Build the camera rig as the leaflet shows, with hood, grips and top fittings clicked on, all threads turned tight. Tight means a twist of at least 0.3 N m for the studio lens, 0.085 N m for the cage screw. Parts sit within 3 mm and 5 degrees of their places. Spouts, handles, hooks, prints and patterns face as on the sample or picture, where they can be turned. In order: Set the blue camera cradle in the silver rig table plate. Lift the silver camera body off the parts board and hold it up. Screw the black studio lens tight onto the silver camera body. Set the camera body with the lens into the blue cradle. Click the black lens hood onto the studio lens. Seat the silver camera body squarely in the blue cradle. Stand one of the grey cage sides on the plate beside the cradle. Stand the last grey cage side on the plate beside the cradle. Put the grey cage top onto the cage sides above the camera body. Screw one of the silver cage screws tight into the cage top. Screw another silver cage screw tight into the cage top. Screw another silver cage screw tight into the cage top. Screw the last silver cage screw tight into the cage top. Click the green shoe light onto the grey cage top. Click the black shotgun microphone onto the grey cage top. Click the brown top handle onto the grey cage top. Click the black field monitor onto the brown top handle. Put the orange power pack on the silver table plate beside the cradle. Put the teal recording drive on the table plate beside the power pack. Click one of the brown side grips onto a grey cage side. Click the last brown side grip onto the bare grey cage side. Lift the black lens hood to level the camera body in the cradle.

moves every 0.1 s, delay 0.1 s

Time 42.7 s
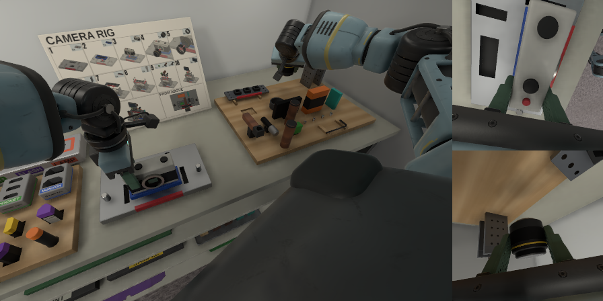C549 R562587439526570566405506531050e592536340 L445600318499600500538500407042e425517249 E458548

R484473446494481477500
R484479443493480475500
R482480442493479474500
R481482443493480475500
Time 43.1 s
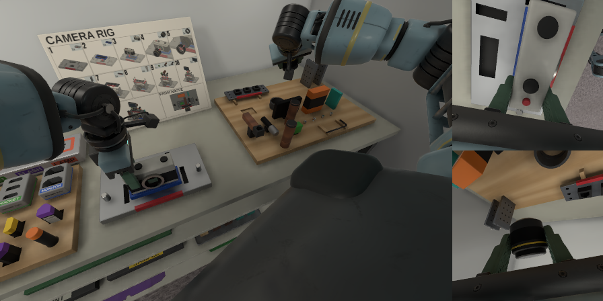C549 R556573418531567568407537506050e602533334 L445600318499600500538500407042e425517249 E458548

R480484444493480474500
R479487447493480474500
R477489450493479474500e492488504
R475492452493479474500e487485507
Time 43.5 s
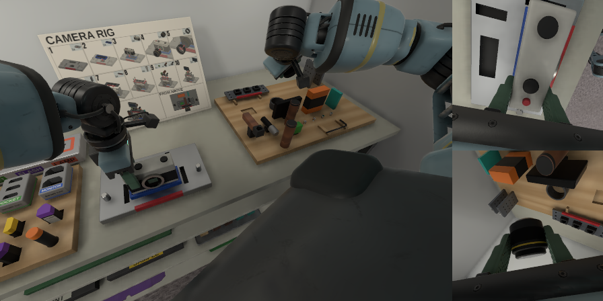C549 R547565391534561572434570472050e603533334 L445600318499600500538500407042e425517249 E458548

R474495454493479475500e479484509
R473497455493479475500e473476509
R472497455493479475500e467465508
R472497456493479475500e459456504
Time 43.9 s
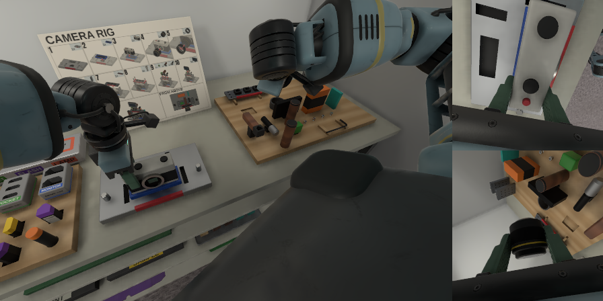C549 R538562373533556576470582452050e595525337 L445600318499600500538500407042e425516248 E458548

R472499457493479474500e453457502
R471502459493479474500e447464501
R469505463493480475500e444472500
R467509465493479475500e441479498
